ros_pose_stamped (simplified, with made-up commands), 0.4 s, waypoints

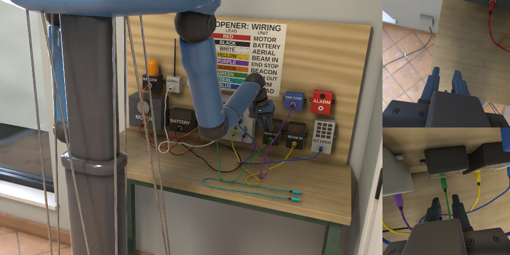R 582 -367 154, 36 -23 -90, -1 -97 24, 24. L 369 310 184, 39 0 -92, 1 -100 0, 27. Base. Camera -986 -597 699, 89 32 -34, 35 -94 3
right_pose: {position: {x: 0.5815, y: -0.3670, z: 0.1537}, orientation: {x: 0.976, y: 0.017, z: 0.183, w: 0.121}}
right_gripper: {position: 0.0237}
left_pose: {position: {x: 0.3694, y: 0.3101, z: 0.1843}, orientation: {x: -0.980, y: -0.003, z: -0.197, w: 0.001}}
left_gripper: {position: 0.0266}
base: {forward: 0.0000, left: 0.0000, turn_left: 0.000}

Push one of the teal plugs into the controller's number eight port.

right_pose: {position: {x: 0.4991, y: -0.3802, z: 0.2108}, orientation: {x: 0.970, y: -0.126, z: 0.167, w: 0.124}}
right_gripper: {position: 0.0267}
left_pose: {position: {x: 0.3693, y: 0.3101, z: 0.1843}, orientation: {x: -0.980, y: -0.003, z: -0.197, w: 0.001}}
base: {forward: 0.0001, left: 0.0000, turn_left: 0.000}
